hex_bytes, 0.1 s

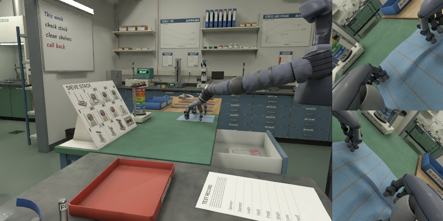R 244 315 1642, -2 100 0, -100 -2 8, 56, tips 15 3 124, 21 67 126, 4 80 126, -13 65 122, -28 69 110. L 188 314 1469, -1 100 1, 88 1 -47, 72, tips 15 -3 124, 21 -90 125, 4 -90 125, -12 -91 122, -28 -93 108. Base. Camera 1150, 0 18 98, 100 -1 0

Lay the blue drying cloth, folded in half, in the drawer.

8008008008008008008DA8068827FF7FA7E37ED8007DC7FA8008198007FF8128008008008008008008003EE800800800800800800800800800800800800800800800800800800
